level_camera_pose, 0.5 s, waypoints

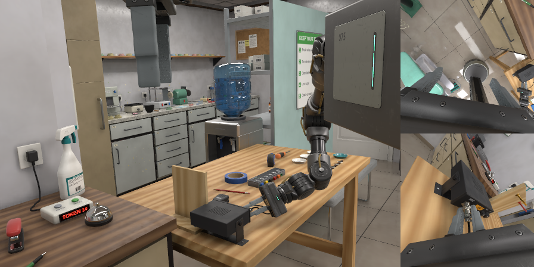R 136 471 1031, -92 29 -25, -36 -88 31, 18. L -50 0 382, 0 100 0, 1 0 100, 110. Base. Camera 535, -1 19 98, 100 5 0
R534618508408529475464412531018 L488500345500600500501500600110 B500500500

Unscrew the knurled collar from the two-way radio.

R535618507403511479487402511029
